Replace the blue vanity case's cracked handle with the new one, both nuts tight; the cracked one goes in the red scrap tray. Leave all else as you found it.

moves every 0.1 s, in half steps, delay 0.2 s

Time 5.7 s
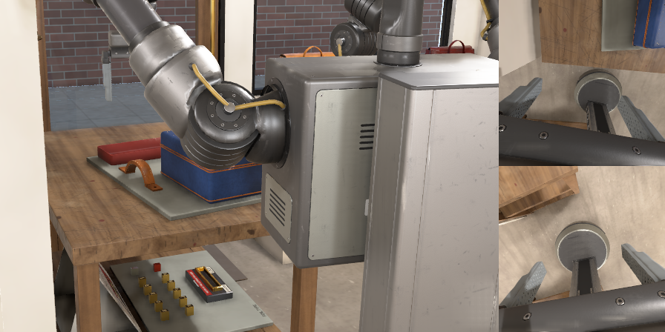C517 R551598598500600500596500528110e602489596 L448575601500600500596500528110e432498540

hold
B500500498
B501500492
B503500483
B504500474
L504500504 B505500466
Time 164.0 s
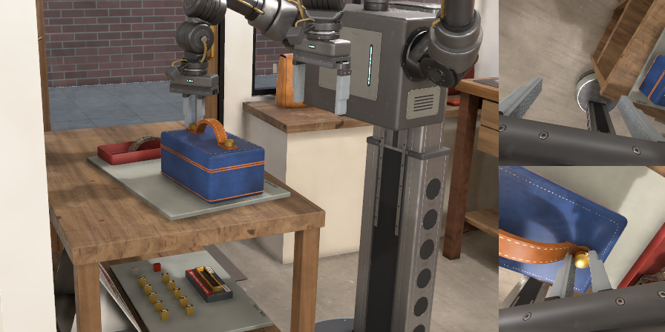C517 R468610686499600500410500543021e457521743 L534575590500600500441500581110e597498595

hold
hold
hold
R501500501500494500510
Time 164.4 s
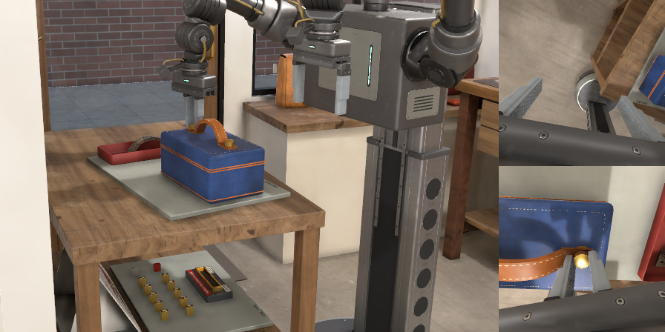C517 R468610686500600500425500567021e456522743 L534575590500600500441500581110e597498595

R501500501500486500506
R501498501500466500500
R503498500499444499500e506488500
R503498500500418500500
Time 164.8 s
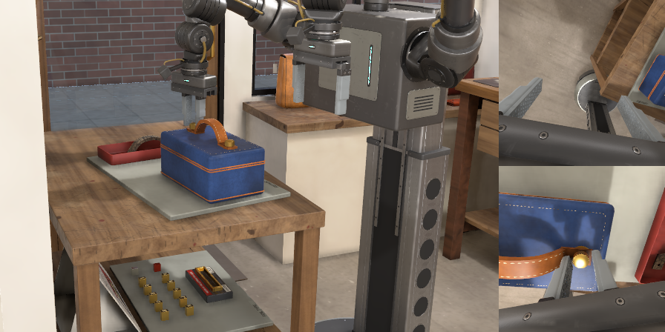C517 R468610686499600500423499563029e456522743 L534575590500600500441500581110e597498595

R501498499500398500500
R500500500500390500500
R500500500500388500500e510484499
R500500500500388500500
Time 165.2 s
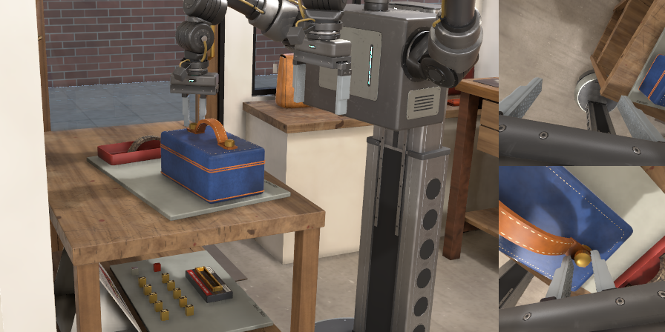C517 R468610686500600500400500501027e458519743 L535575590500600500441500581110e597498595

R500500500500388500500
R500500500500386500500e511482498
R500498500500386500500
R500498500500388500500
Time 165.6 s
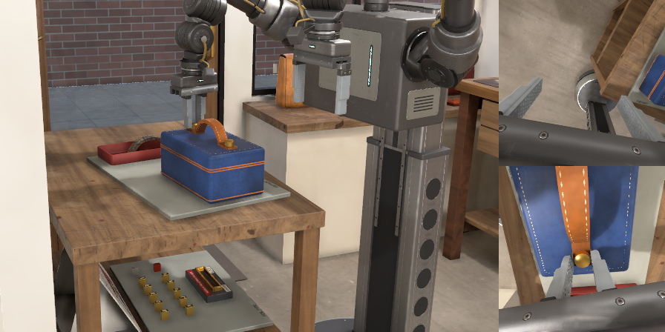C517 R468610686500600500432500427027e459517743 L535575590500600500441500581110e597498595

R500500500500388500500
R500500500499386501500e511482498
R500500500499388501500
R501500501500388500500
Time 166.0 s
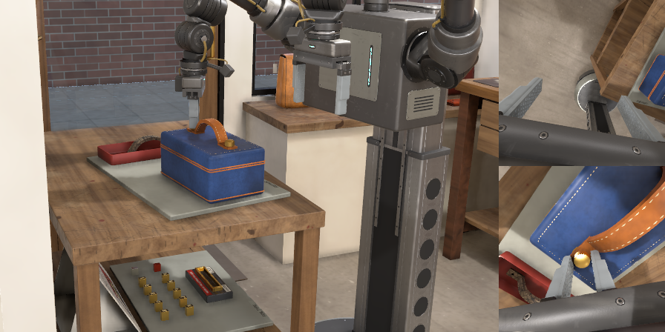C517 R468610686500600500498500400027e461514742 L534575590500600500441500581110e597498596

R500500500500388500500e511484495
R500498500500388500500e503496500
R500498500500388500500
R500500500500388500500
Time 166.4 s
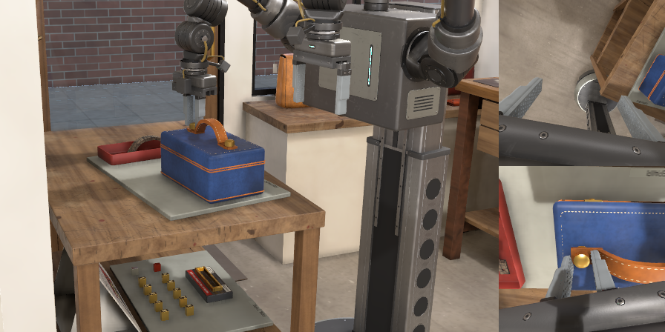C517 R468610686500600500580500439027e464510741 L534575590500600500441500581110e597498595

R500500500500386500500e497504500
R501500501500386500500
R499500501500388500500
R500500500500386500500e500500500
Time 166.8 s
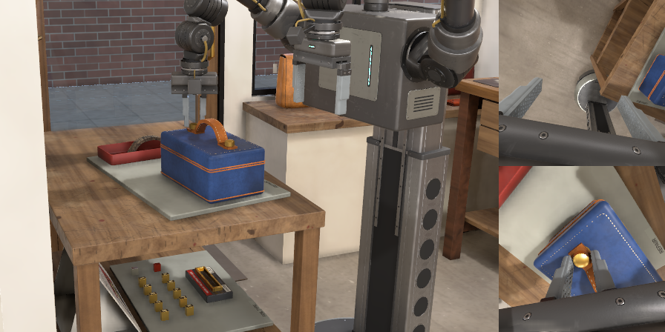C517 R468610686500600500598500519027e464510741 L534575590500600500441500581110e597498595

R500500500500390500500
R500500500500404500500
R500500500500422500500
R500498500500454500500
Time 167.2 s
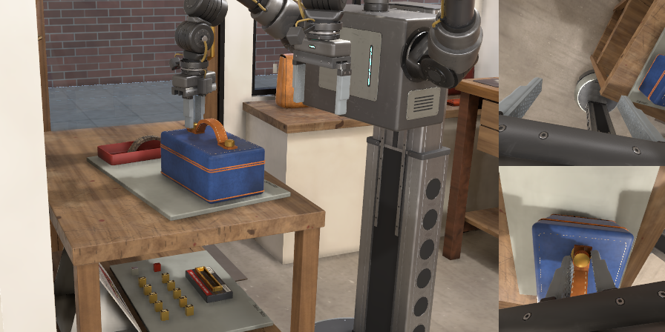C517 R468610686500600500554500584027e464510741 L534575590500600500441500581110e597498595

hold
hold
hold
R501500501500506500487
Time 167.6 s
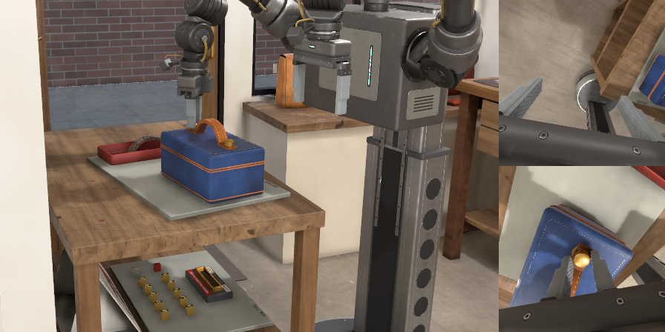C517 R468610686500600500528500596027e465509741 L534575590500600500441500581110e597498595

R501500501500514500500
R500500500500534500500
R500500500500554500500
R501500501500582500500
